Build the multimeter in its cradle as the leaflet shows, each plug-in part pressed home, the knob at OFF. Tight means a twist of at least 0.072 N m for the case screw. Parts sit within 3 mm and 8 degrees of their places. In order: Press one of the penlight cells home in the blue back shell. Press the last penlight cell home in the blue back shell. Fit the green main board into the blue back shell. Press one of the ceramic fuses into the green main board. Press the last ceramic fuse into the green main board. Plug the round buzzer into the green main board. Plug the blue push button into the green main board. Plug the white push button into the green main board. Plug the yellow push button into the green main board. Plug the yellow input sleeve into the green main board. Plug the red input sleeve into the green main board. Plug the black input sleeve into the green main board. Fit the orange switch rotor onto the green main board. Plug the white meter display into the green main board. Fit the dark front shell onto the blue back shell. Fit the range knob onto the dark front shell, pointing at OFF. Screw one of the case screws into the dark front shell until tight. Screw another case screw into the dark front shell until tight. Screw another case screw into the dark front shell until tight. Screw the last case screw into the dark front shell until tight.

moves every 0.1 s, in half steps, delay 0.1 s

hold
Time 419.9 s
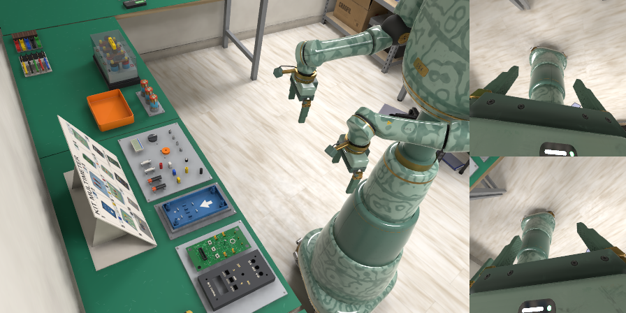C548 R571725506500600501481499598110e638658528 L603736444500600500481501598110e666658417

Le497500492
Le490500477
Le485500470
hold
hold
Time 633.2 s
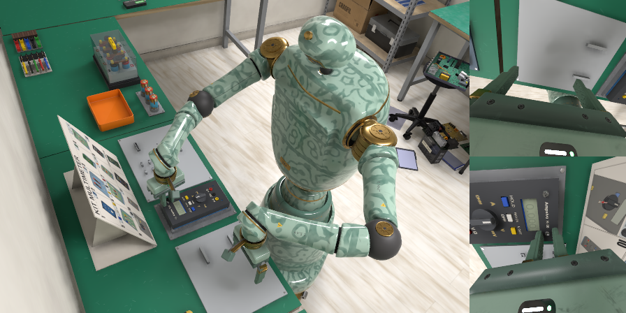C548 R468781444500600500430500429019e490731512 L533765383501600500451500587110e602701368

R502500502500394502500
R500498500500394502500
R500498500500396500500
R502500500500396500500
R502500500500396500500
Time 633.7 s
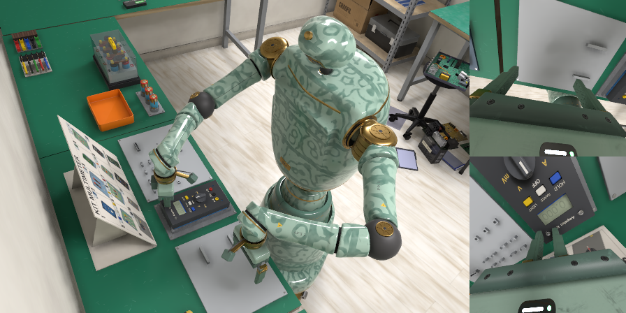C548 R468781444500600500520500402019e491732512 L533765383501600500451500587110e602701368

R500498500500394500500
R500498500500394500500
R502498500500396500500
R502498502500396500500
R500500502498396500500
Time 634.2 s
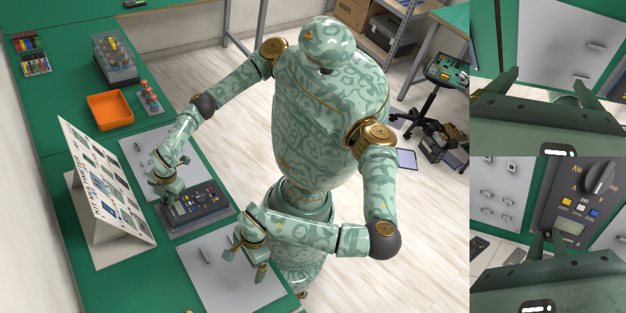C548 R468781444500600501593500463019e492733511 L533765383501600500451500587110e602701368

R500500502498408500500
R500500500500428500481
R500498500500474500500
R500498500500524500500
R500498500500566500500
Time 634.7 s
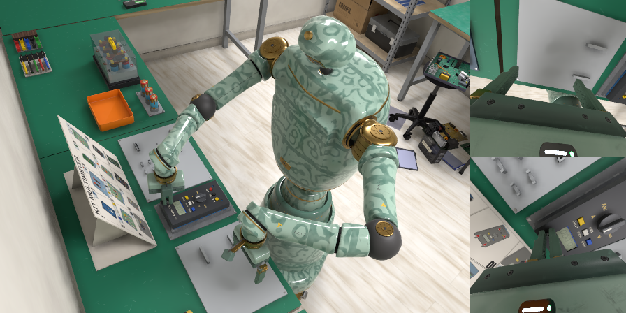C548 R468781444500600500598499518008e492734511 L533765383501600500451500587110e602701368

R500498500500592500500
R500498500500604500500
R500498500500606502500
R500498500500606502500
R498500500500608500500
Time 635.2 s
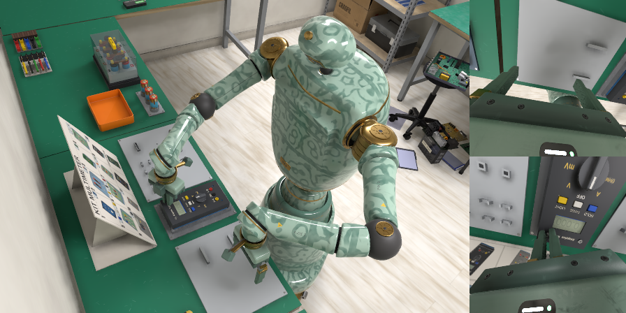C548 R468781444500600500577500437008e492733512 L533765383501600500451500587110e602701368

R498500500500608500500
R498500502500606500500
R498498502500606500500
R498498502500602502500
R498500502500578502500
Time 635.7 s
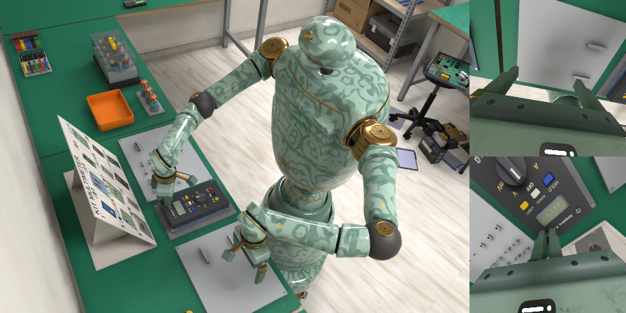C548 R468781444501600500490500400008e491732512 L533765383501600500451500587110e602701368

R498500502500552500500
R498500502500540500500
R498500502500536500500
R498500502502536502500
R498500504502542502500
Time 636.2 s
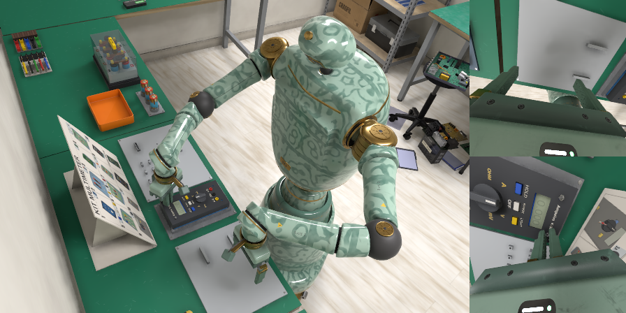C548 R468781444501600500447500415008e491732512 L533765383501600500451500587110e602701368

R498500504500566500500
R498500504500590500500
R500500504500602500500
R500500504500606500500
R500500504502608500500
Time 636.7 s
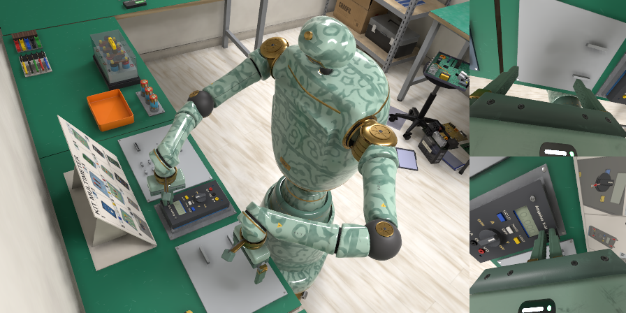C548 R468781444500600500404500472008e490731512 L533765382501600500451500587110e602701368

R500500504502608500500
R500500504500606500500
R500500504500602500500
R502500504500578500500
R502500504502552500500
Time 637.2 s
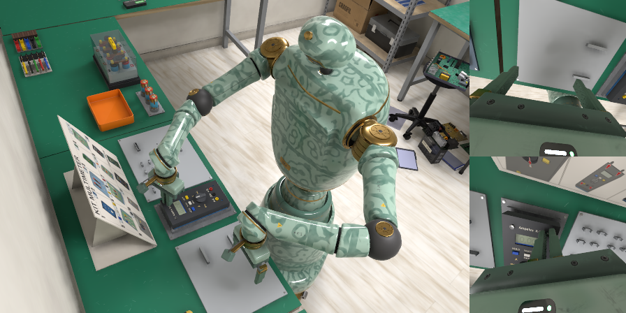C548 R468781444500600500421500562008e489730513 L532765383501600500451500587110e602701368

R502500502502538500500
R500500502500536500500
R500500502500536500500
R500500502500540500500
R500500502500564500500
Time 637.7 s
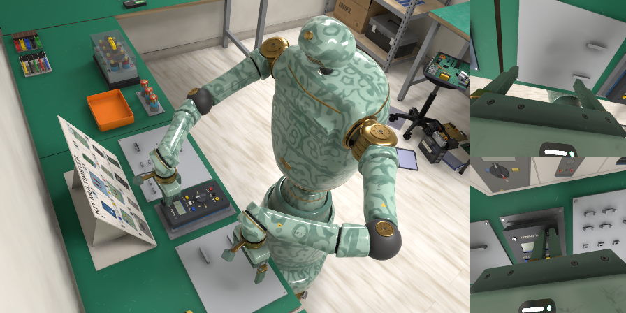C548 R468781444500600500449500586008e489729513 L533765383501600500451500587110e602701368

R502500502500590500500
R502500502500602500500
R502500502500600500500
R500500500500576500500
R500500500500548500500
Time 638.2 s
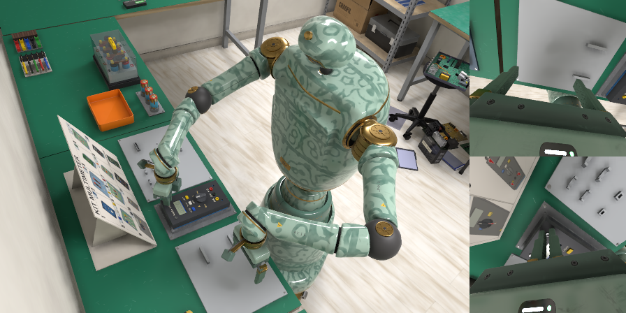C548 R468781444500600500528500596008e488728513 L532765383501600500451500587110e602701368

R500500500500536500500
R502500500500536500500
R500500500500534500500
R500500500500536500500
R500500500500550500500
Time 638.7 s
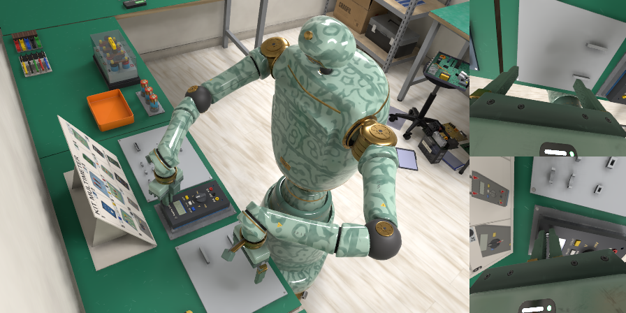C548 R468781444500600501560500580008e488727513 L533765383501600500451500587110e602701368

R500500500500560500500
R500500500500542500500
hold
hold
hold
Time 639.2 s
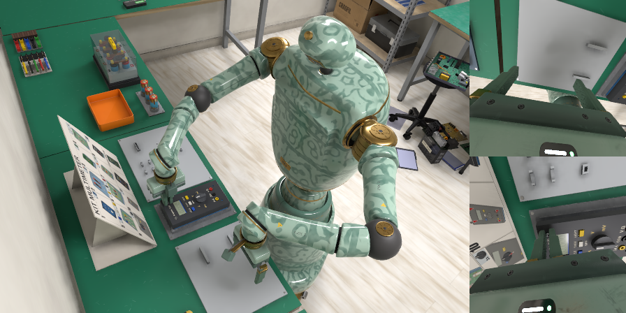C548 R468781444500600501583500556008e488726513 L533765383501600500451500587110e602701368

R502500500500482500512
R502500500500460500500
R500500500500430500500
R500496500500404500500
R500496502500392500500
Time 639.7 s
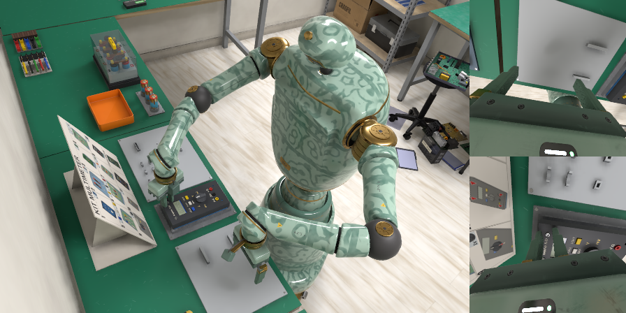C548 R468781444500600501555500583020e488727513 L532765383501600500451500587110e602701368

R502498502500390500500
R502500500500392500500
R502500500500390500500
R500498500500390500500
R500498500500392500500
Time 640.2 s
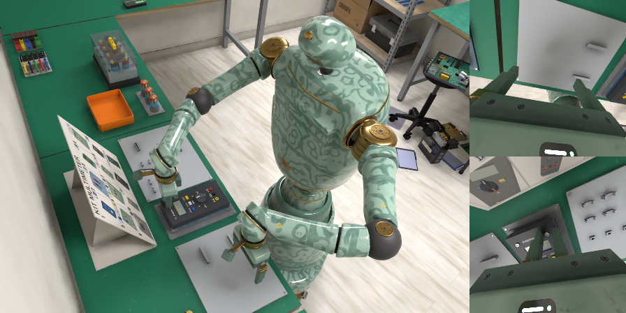C548 R468781444500600500457500590020e489728513 L533765383501600500451500587110e602701368

R500500500500392500500
R502500502500392500500
R502500502500404500500
R500498500500424500481
R500498500500472500500
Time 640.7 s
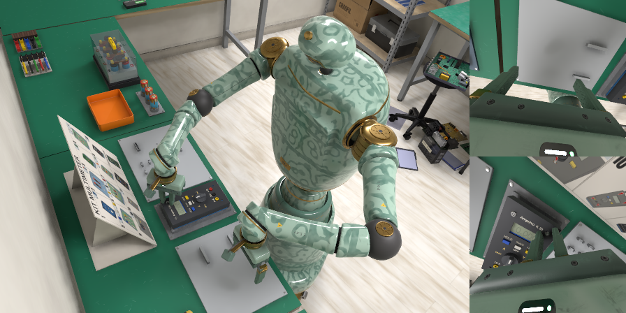C548 R468781444501600500402501518020e489730513 L533765383501600500451500587110e602701368

R500498500500524502500
R500498502500568502500
R500500502500596500500
R500500500500608500500
R500500500500610500500
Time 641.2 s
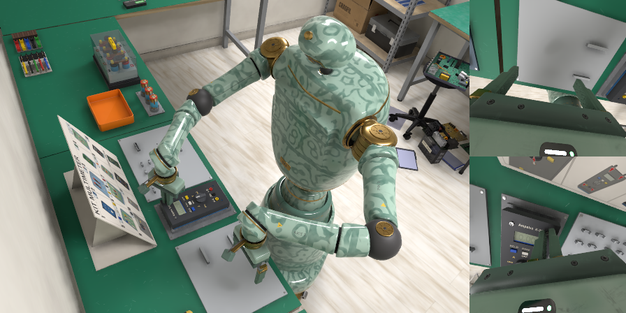C548 R468781444500600500420500560007e489730513 L533765383501600500451500587110e602701368

R500500500500610500500
R500500500500610500500
R500500500500608500500
R500500502500608500500
R500500502500610500500
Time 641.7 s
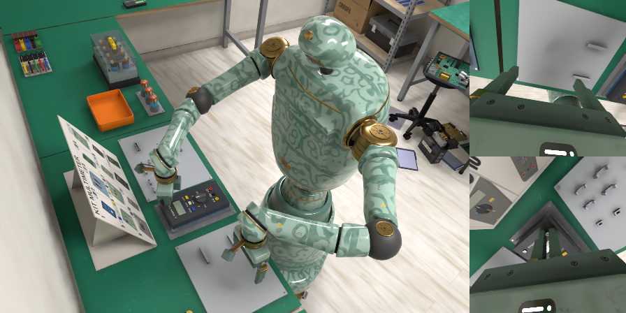C548 R468781444500600500509500600007e488728513 L533765383501600500451500587110e602701368

R500500502500604500500
R502498500500458500500
hold
hold
hold
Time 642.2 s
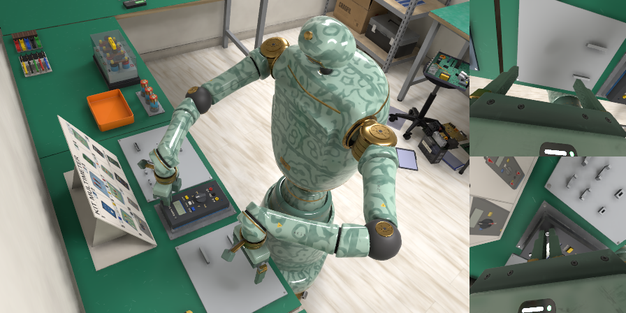C548 R468781444500600500522500598007e488727513 L532765383501600500451500587110e602701368

hold
R500500502500510500500
R500500502500522500500
R500500502500540500500
R500500502500554500500
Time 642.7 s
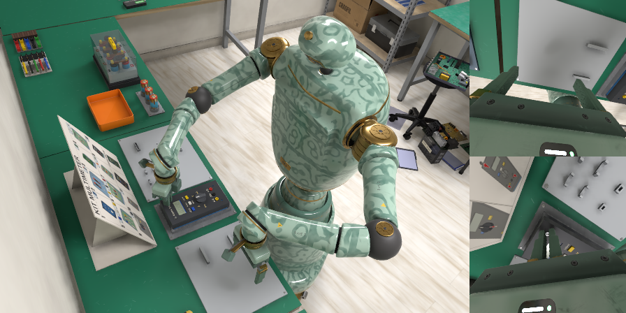C548 R468781444500600500532500595007e488727513 L533765383501600500451500587110e602701368

R500500502500560500500
R500500502500560502500
R500500502500554502500
R502500502500548500500e494486501
R506498499500542498500e482444500
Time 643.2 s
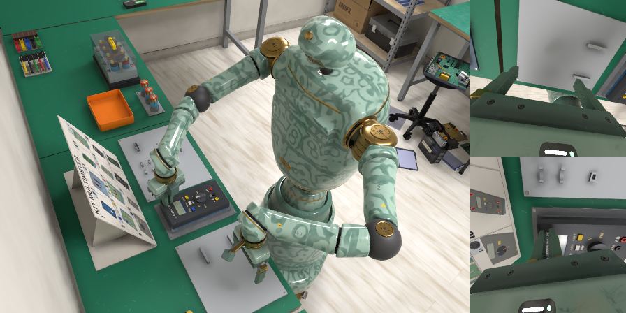C548 R468781444500600500576500566008e488726513 L533765383501600500451500587110e602701368

R504500500502532498500e478406496
R500500504500526500500e483402486
R500500504500524500500e498416486
R498500504500518500500e503444486
hold
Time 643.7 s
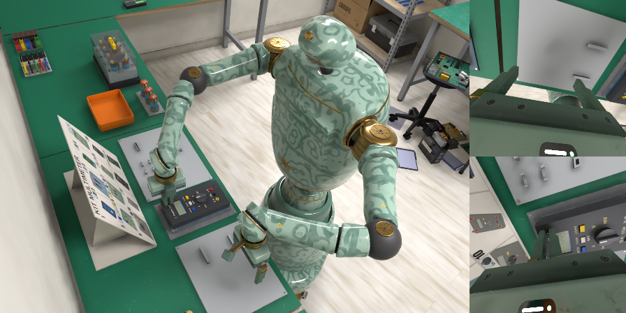C548 R468781444501600500591500542008e484706511 L533765383501600500451500587110e602701368

hold
hold
R500500502502500502512
hold
hold
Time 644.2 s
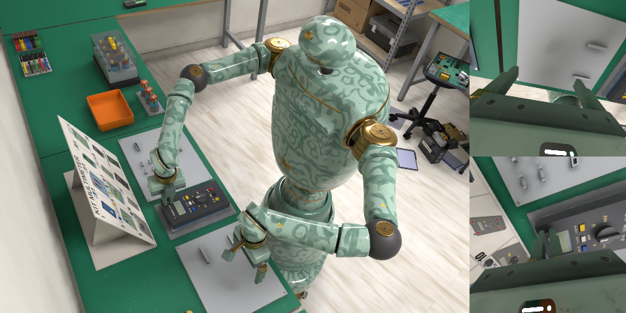C548 R468781444500600501591500540020e485703510 L533765383501600500451500587110e602701368

hold
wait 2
R499482506500494500500
R498468514500486500500
R498460534498462500500
R498464556500436498500
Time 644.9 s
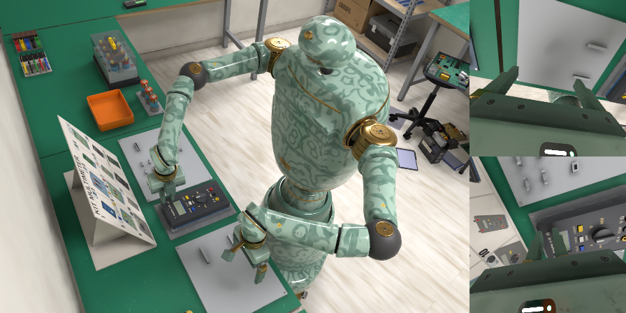C548 R468778445500600501589500545020e484701512 L532765383501600500451500587110e602701368

R496476574500418498500
R495490580500408500500
R495496584500404500500
R495498584502404498500
R495500584502404498500
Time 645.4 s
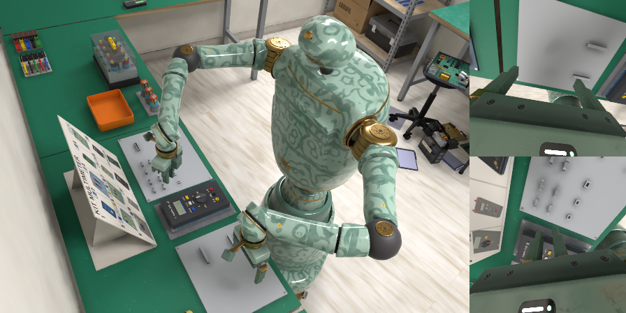C548 R467772464500600499534501594020e476700534 L532765383501600500451500587110e602701368

R497502584502404500500
R497502584500404500500
R495500584500404500500
R495500584502404500500
R495500582502406500500
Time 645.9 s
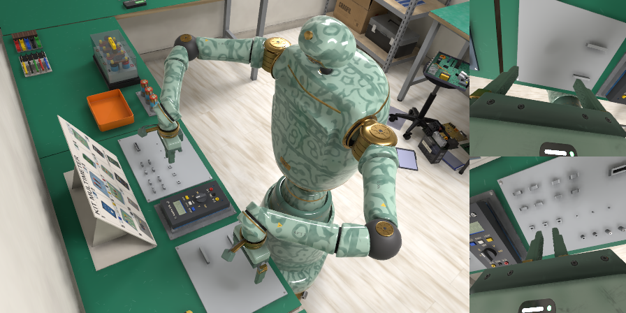C548 R465773486500600499447501585020e475704557 L533765383501600500451500587110e602701368

R495500582502406498500
R497500582502404498500
R497500582500404500500
R495502582500404500500
R495508582500404500500
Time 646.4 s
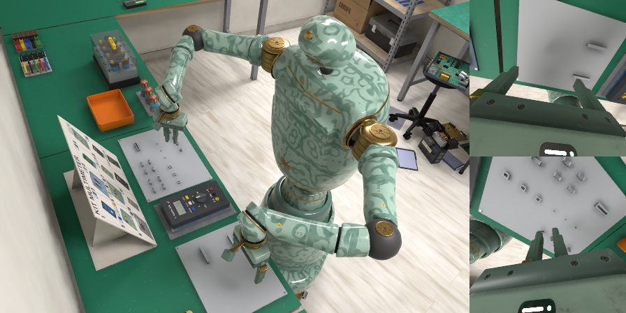C548 R464773509500600500401500512020e481707579 L532765383501600500451500587110e602701368

R495518580500408500500
R497536566500422500500
R497552550502442500500
R499548528502466500500
R501534512500486500500
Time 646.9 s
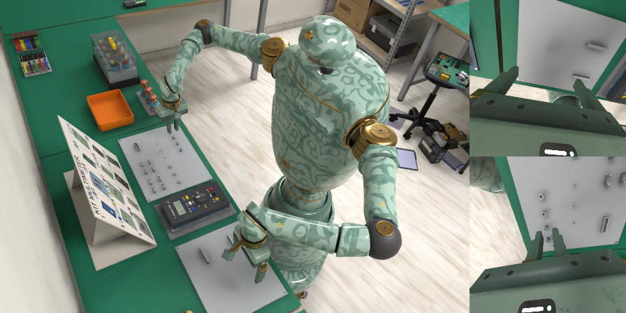C548 R463780528501600500420501440020e489710593 L533765383501600500451500587110e602701368

R500518502
Re498494500
hold
hold
hold
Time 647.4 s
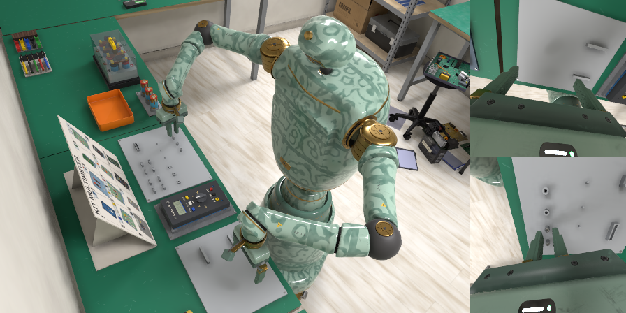C548 R463785529501600500424501435020e489711593 L532765383501600500451500587110e602701368

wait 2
R502506500500500502500
R504514500
R504516500
R502514500502502500500
hold
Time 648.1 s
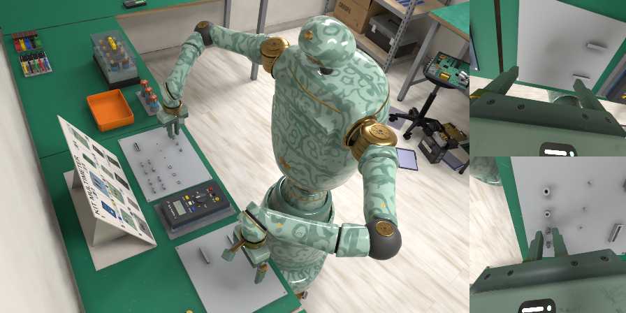C548 R463788529500600500424500436020e490712593 L533765383501600500451500587110e602701368

hold
hold
R500498500500500500481
hold
hold
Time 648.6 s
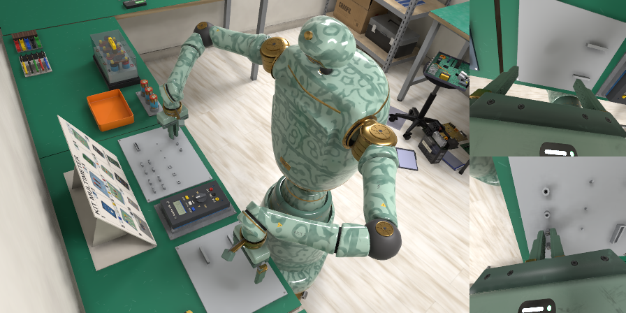C548 R463788529500600501423501436008e489712593 L533765383501600500451500587110e602701368

hold
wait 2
R502484500
R502466498500496500500
R507446493500488500500
R514434483500476500500
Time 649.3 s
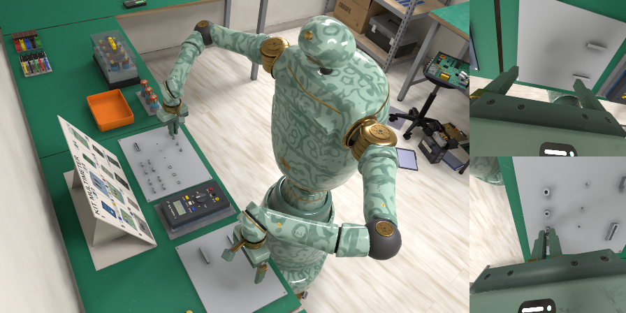C548 R464784529500600501425500434008e489711593 L532765383501600500451500587110e602701368

R524434462500452500500
R537444442500430500500
R544468430500416500500
R546488427500412500500
R546498427500410498500
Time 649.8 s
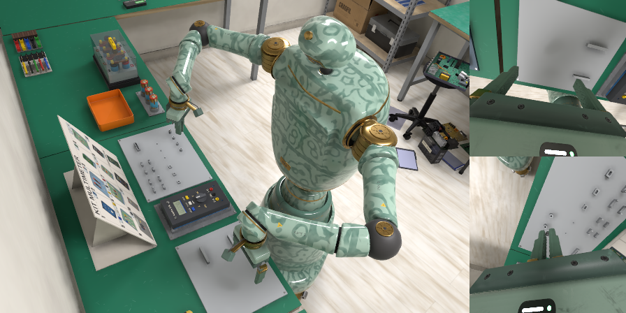C548 R472770515499600500473500404008e485708587 L533765383501600500451500587110e602701368

R546498429500410500500
R546500429500410500500
R546500427500412500500
R546500427500412500500e482512424
R546500429500410500500
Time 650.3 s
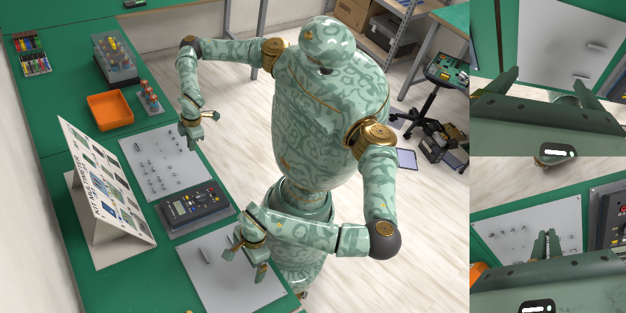C548 R484770495499600501554501416008e478713568 L532765383501600500451501587110e602701368

R546498429500410498500
R548498429500412498500
R546500429498412500500
R546500429498410500500
R546500427498410500500
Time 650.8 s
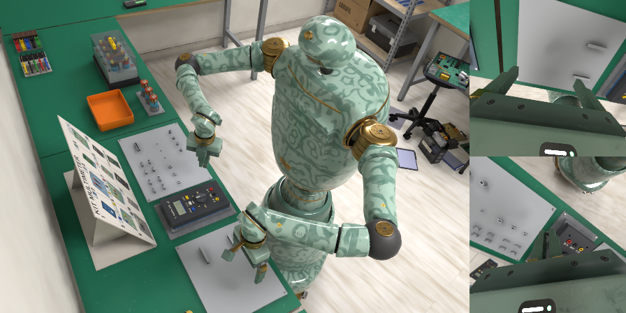C548 R497770475500600501599500485008e476717546 L532765383501600500451501587110e602701368

R546500427500410500500
R546500429500410500500
R546504431498412500500
R541512438498422500500
R534520449498436500500
